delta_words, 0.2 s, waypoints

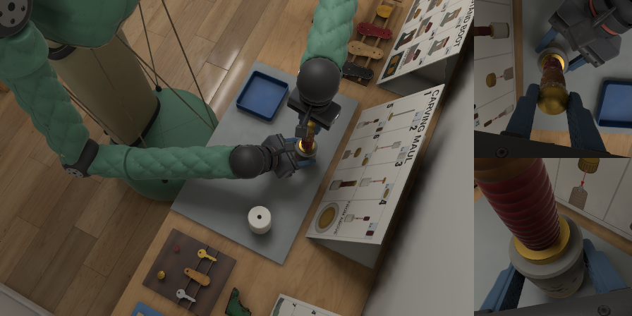R 102 1158 462, 75 57 34, 41 0 -91, 59. L 103 985 462, 0 100 0, -80 0 60, 31. Camera 1213, -7 93 36, 100 8 0

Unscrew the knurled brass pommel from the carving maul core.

R down 1 tipaway 0 close 10 L left 1 ccw 28 close 31
